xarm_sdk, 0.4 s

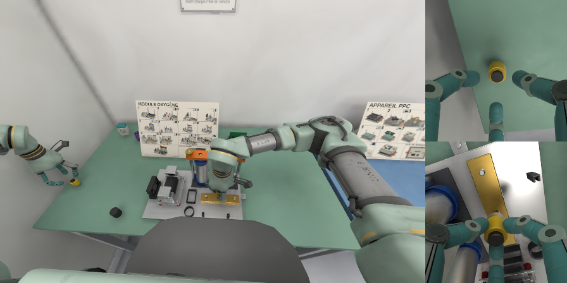R 354 -8 957, 0 0 -100, -68 73 0, 19, tips 0 -18 145, 15 9 145, -16 9 145. L 396 666 937, 0 0 -100, 38 -93 0, 43, tips 0 30 147, 26 -15 147, -26 -15 147. Base. Camera 107 9 1491, 70 4 -72, 5 -100 0
right.set_servo_cartesian([354.1, -8.3, 957.1, -179.9, -0.1, -136.9])
right.set_gripper_position(115)
right.move_thumb(0.0, -17.7, 144.9)
right.move_index(14.5, 8.8, 145.3)
right.move_middle(-15.7, 9.4, 145.5)
left.set_servo_cartesian([396.5, 665.8, 937.2, -179.8, 0.2, 22.2])
left.set_gripper_position(260)
left.move_thumb(0.0, 29.7, 147.0)
left.move_index(26.0, -14.6, 146.6)
left.move_middle(-25.7, -14.6, 146.9)
base.move(0.0, 0.0, 0.0)

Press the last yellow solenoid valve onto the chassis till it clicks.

right.set_servo_cartesian([355.0, -3.6, 943.5, -179.9, 0.0, -135.3])
right.set_gripper_position(168)
right.move_thumb(0.0, 13.5, 124.8)
right.move_index(-23.5, -13.2, 109.5)
right.move_middle(21.8, -15.0, 110.4)
left.set_servo_cartesian([396.5, 664.9, 937.8, -179.7, 0.2, 22.2])
left.set_gripper_position(257)
left.move_index(25.4, -14.5, 146.4)
left.move_middle(-26.4, -15.2, 146.8)
base.move(0.1, 0.1, 0.0)
